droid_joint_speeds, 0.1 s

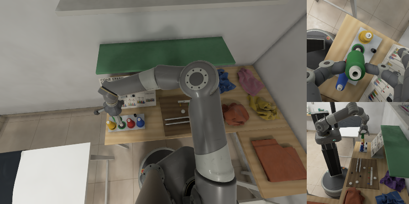R joints -61 61 59 97 -65 59 30, -115 560 232, -22 -1 -98, 0 100 -1, 33, tips 0 -34 158, 30 94 176, 0 22 159, -30 94 176. Torso joints 929. Base. Head 59 64. Camera -30 211 977, 23 37 -90, 86 -52 0

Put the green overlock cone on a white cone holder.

[-0.04, 0.02, -0.01, -0.04, 0.00, 0.02, 0.00, 0.88, 0.000, 0.000, 0.000, 0.000, 0.000, 0.000, 0.000, 0.000, 0.000, 0.000, 0.000, 0.000, 0.000, 0.000, 0.000, 0.00, 0.00, 0.00]
